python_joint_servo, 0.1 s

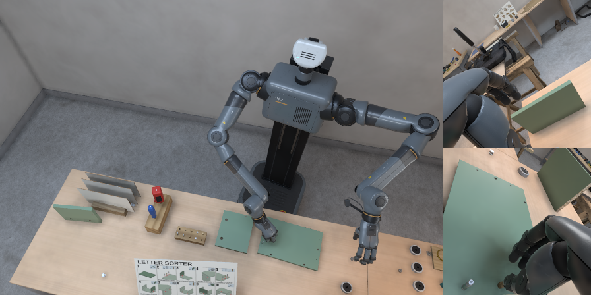R joints 52 24 -82 78 57 -32 3, 538 84 50, -1 0 -100, 39 92 -1, 17, tips 17 31 124, 25 64 125, 6 64 125, -13 40 67. L joints 21 106 -38 122 48 -44 75, 563 425 350, 13 3 -99, -94 -30 -14, 76, tips 17 -2 124, 28 -92 125, 6 -98 124, -17 -98 121. Torso joints 755. Base. Camera 1145 111 1638, -51 -23 -83, -41 91 0
right.servo_j([0.913, 0.420, -1.430, 1.362, 1.003, -0.561, 0.051])
right.gripper.move(0.017)
right.move_thumb(0.017, 0.031, 0.124)
right.move_index(0.025, 0.064, 0.125)
right.move_middle(0.006, 0.064, 0.125)
right.move_ring(-0.013, 0.040, 0.067)
left.servo_j([0.375, 1.858, -0.663, 2.134, 0.846, -0.760, 1.312])
left.gripper.move(0.076)
left.move_thumb(0.017, -0.002, 0.124)
left.move_index(0.028, -0.092, 0.125)
left.move_middle(0.006, -0.098, 0.124)
left.move_ring(-0.017, -0.098, 0.121)
torso.move(0.755)
base.move(0.000, 0.000, 0.000)

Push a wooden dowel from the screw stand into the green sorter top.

right.servo_j([0.916, 0.439, -1.420, 1.395, 0.998, -0.574, 0.064])
right.gripper.move(0.016)
right.move_thumb(0.018, 0.032, 0.124)
right.move_ring(-0.013, 0.041, 0.067)
left.servo_j([0.403, 1.847, -0.647, 2.111, 0.897, -0.813, 1.317])
left.gripper.move(0.057)
left.move_thumb(0.017, -0.013, 0.124)
left.move_index(0.027, -0.080, 0.125)
left.move_middle(0.006, -0.086, 0.124)
left.move_ring(-0.016, -0.087, 0.121)
